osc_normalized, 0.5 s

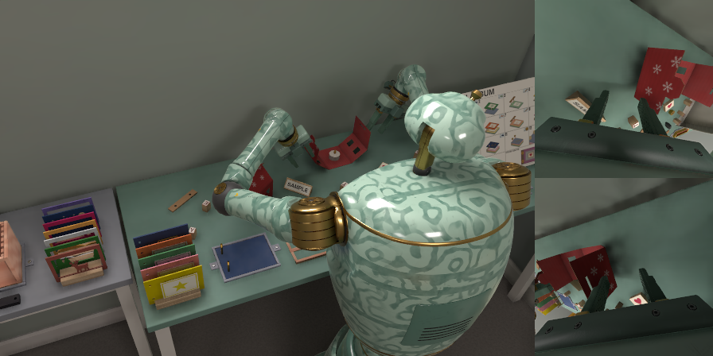R 645 -189 86, -7 48 -87, 12 -86 -49, 52. L 562 101 79, 10 -47 -88, 11 -87 47, 52. Base. Camera -565 529 1172, 69 -19 -70, -25 -97 2

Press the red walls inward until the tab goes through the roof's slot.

[0.000, 0.000, 0.000, 0.000, 0.000, 0.000, 0.05, 0.224, 0.007, -0.017, -0.065, 0.076, -0.015, 0.06, 0.000, 0.000, 0.000]
